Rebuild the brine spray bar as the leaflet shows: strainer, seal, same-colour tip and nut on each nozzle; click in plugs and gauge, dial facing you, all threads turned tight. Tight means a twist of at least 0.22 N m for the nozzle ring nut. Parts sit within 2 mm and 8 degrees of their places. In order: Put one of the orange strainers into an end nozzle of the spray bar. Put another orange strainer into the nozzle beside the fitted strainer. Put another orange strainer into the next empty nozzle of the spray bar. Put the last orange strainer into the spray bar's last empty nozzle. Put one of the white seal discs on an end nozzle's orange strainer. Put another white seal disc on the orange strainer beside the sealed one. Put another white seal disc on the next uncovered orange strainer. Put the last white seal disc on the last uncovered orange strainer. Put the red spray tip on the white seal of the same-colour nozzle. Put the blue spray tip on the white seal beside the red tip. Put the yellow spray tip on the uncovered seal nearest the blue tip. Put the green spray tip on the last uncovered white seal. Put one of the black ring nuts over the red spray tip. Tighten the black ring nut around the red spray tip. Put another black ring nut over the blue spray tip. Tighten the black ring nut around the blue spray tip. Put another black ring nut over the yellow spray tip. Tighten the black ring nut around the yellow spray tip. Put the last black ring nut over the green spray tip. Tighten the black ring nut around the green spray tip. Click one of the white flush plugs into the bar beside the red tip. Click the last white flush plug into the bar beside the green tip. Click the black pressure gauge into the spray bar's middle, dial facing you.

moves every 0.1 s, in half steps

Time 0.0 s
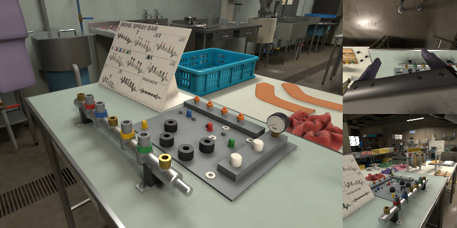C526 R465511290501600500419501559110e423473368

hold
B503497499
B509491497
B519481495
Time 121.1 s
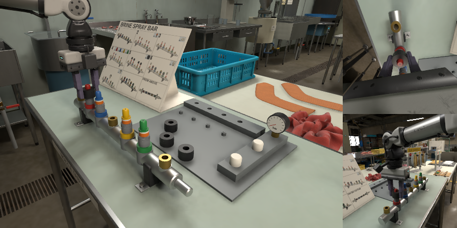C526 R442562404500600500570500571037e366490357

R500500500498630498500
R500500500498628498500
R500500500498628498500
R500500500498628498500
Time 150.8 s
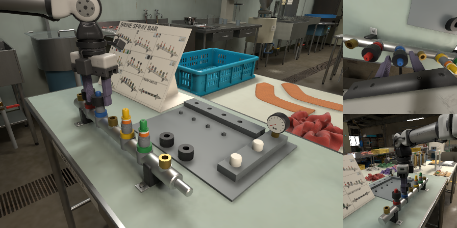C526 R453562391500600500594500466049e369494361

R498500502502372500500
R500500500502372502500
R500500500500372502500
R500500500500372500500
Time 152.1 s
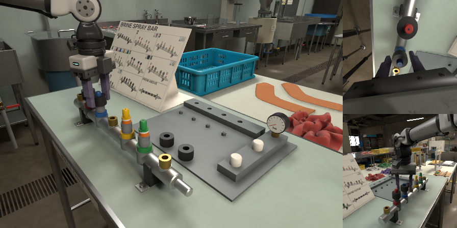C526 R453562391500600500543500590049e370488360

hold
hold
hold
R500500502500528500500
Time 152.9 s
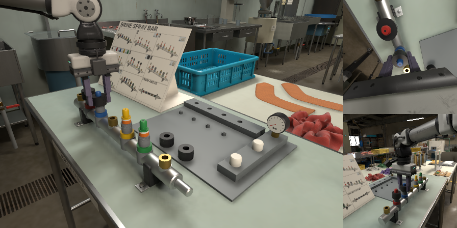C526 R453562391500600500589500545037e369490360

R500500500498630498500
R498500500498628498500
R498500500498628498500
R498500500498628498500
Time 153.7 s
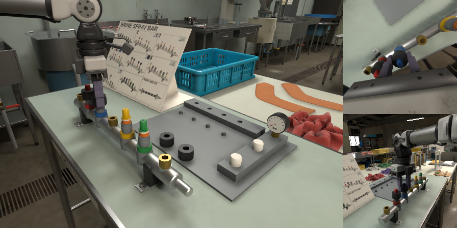C526 R454562391500600501525501403037e368498361

R498500502498628498500
R498500502498630500500
R498500502498630500500
R498500502498628500500
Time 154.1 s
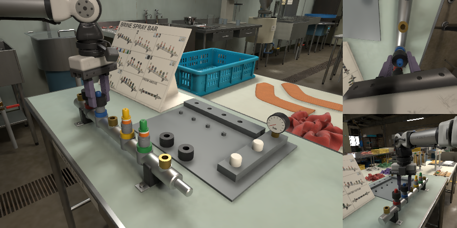C526 R454562391500600501440501420037e368502361

R498500502498628500500
R498500502498628500500
R498500502498628500500
R498500504498628500500
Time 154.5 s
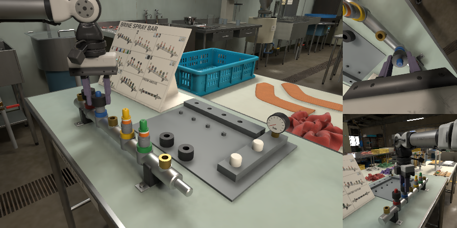C526 R453562391500600500401500485037e367504361

R500500504498628500500e504514504
R500500502500602500500
R500500502500554500500
R500500502500516500500
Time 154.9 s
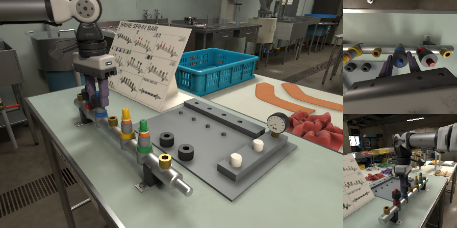C526 R453562391500600500420500560037e368506361

hold
hold
R500500502500500500512
hold
hold
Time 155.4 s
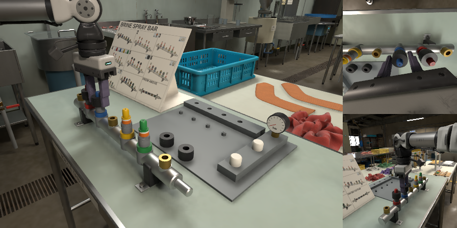C526 R453562391500600500421500561049e368506361

hold
hold
R500500500
R500500500500472500500
R500500500500426500500
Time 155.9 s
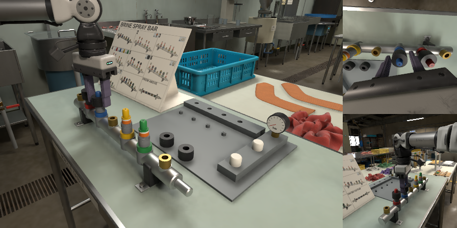C526 R453562391500600500414500551049e368506362

R500500500500388500500
R500500500502374502500e500492500
R500500500502372502500
R500500500500372500500
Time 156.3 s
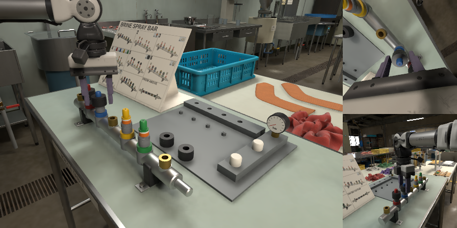C526 R453562391499600500402500478049e368504361

R500500500500370500500
R500500500500370500500
R500500500502372502500e500492500
R500500500502372502500
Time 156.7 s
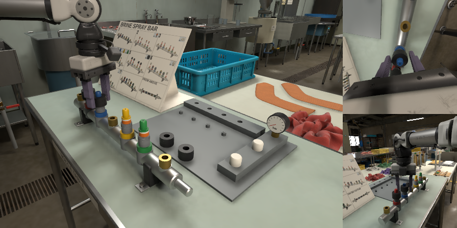C526 R453562391500600500456500410049e368501361

R500500500500372500500
R500500500500372500500
R500500500500372500500
R500500500502372502500
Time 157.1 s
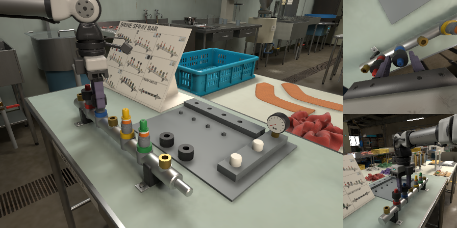C526 R453562391500600500552500415049e368499361

R500500500502372502500
R500498500500372502500
R500500500500372500500e502488498
R500500500502370500500
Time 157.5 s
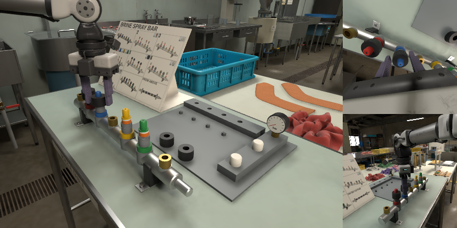C526 R453562391500600500599500487049e368495361

R500500500502370502500
R500498500500372502500
R500500500500372500500
R498500502502372500500e502482496
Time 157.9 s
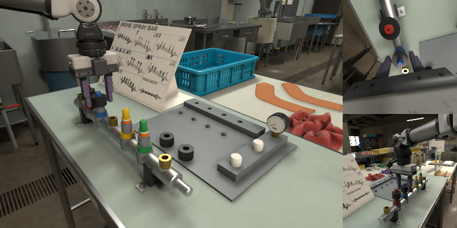C526 R453562391500600500572500570049e369490360

R498500500500398500500
R500500500500446500500
hold
hold
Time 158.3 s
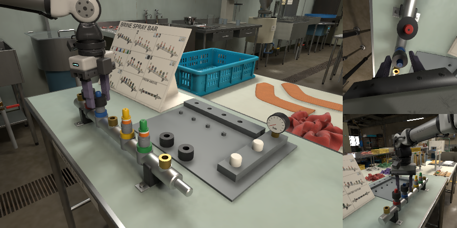C526 R453562391500600500543500590049e369489360

hold
R500500500500500500475
hold
hold
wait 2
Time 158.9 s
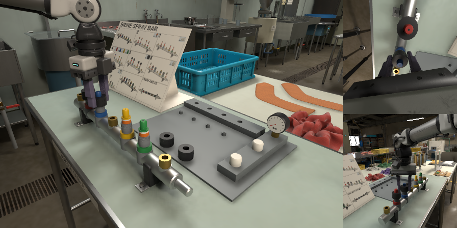C526 R453562391500600500543500590040e369489360

hold
R500500500500528500500
R500500500500574500500
R500500500500612500500
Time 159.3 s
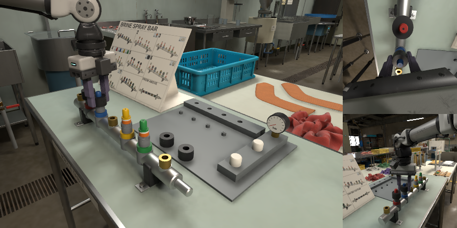C526 R453562391500600500562500579037e369490360

R500500500500626500500
R500500500498628498500e498528504
R500500498498628498500
R500500498498628498500
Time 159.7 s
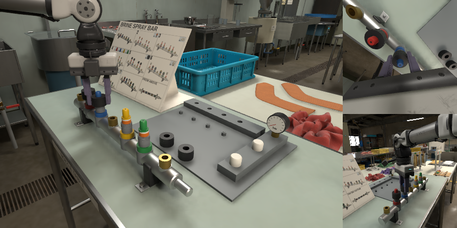C526 R453562391500600500600500502037e369494361

R498500498498630498500
R498500498498630498500
R498500498498628498500
R498500498498628498500
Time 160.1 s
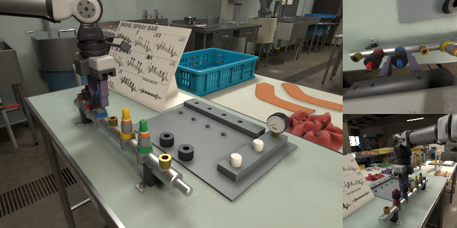C526 R454562391500600501564501423037e368497361

R496500500496628498500e496526500
R496500500496628498500
R496500500496628500500
R496500502496628500500
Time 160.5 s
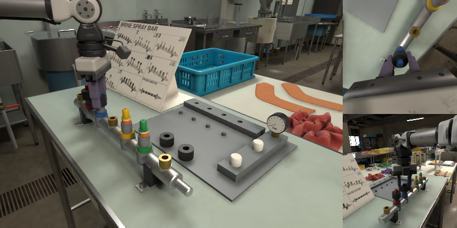C526 R454562391500600501480501402037e368501361

R496500502496628500500
R496500502498628500500
R496500504498628500500
R498500504498628500500
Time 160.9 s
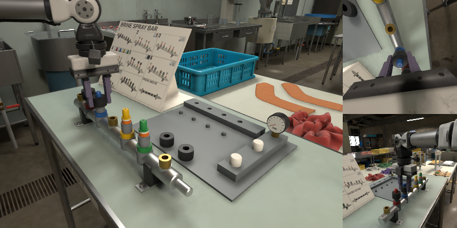C526 R454563391501600500411501454037e367503361

R498500504498628500500
R498500504500628500500
R498500504500628500500e502514502
R500500504500602500500
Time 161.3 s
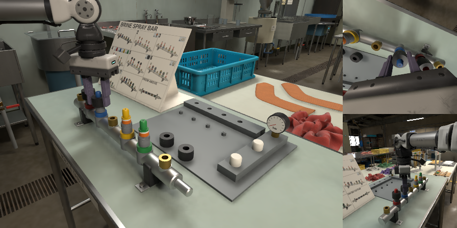C526 R453563391500600500408500540037e367506361

R500500504500554500500
R502500504500516500500
R502500504500502500500
hold
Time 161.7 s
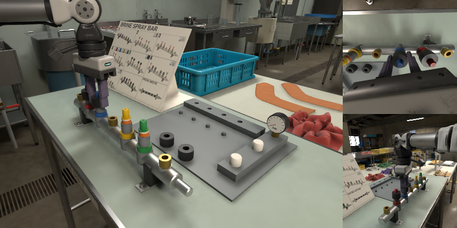C526 R453563391500600500421500561037e367506361

R502500504500500500512
hold
R502500504500498500500
hold
R500500500500490500500
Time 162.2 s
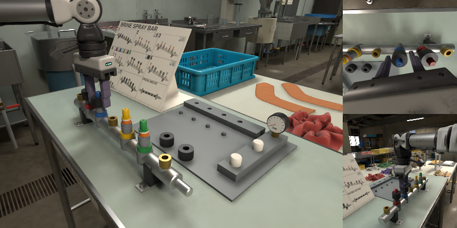C526 R453563391500600500421500561049e368506362

R498500500500452500500
R498500500500408500500
R500500500500382502500
R500500500500378502500
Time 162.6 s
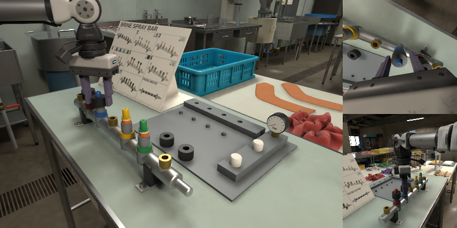C526 R453563391500600500401500513049e368505361

R502500500502378500500e502494500
R500500500502376500500
R500500500500376500500
R500500500500376500500
